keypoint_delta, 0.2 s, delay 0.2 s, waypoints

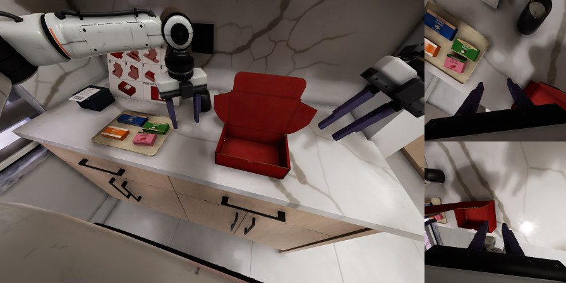R 326 265 284, -43 90 5, 79 41 -46, 39. L -92 317 383, -7 100 7, 90 4 44, 68. Base. Head 16 48. Camera 1348, 0 74 67, 100 0 0

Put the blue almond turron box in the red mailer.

R540501528448444500412452468 L387511559470498531502498473 B500500500 E498499
